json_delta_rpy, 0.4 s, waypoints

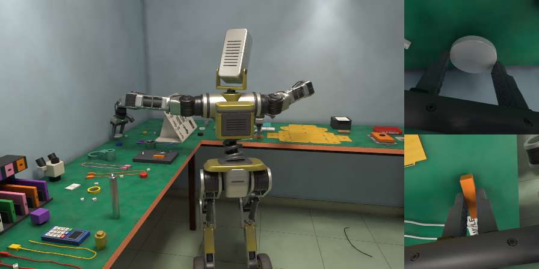R 390 -237 29, 0 0 -100, -96 26 0, 13. L 449 675 53, 20 28 -94, -81 58 0, 55. Base. Camera -1446 230 540, 96 -5 -26, -6 -100 -1

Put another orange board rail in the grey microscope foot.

{"right": {"position": {"x": -0.8, "y": -0.4, "z": 92.5}, "rotation": {"roll": 0.2, "pitch": -0.1, "yaw": 0.0}, "grip": 0.00}, "left": {"position": {"x": -10.3, "y": -66.2, "z": 111.2}, "rotation": {"roll": 0.0, "pitch": -0.1, "yaw": 0.0}, "grip": 0.41}, "base": {"forward": -0.1, "left": 0.0, "turn_left": 0.0}}
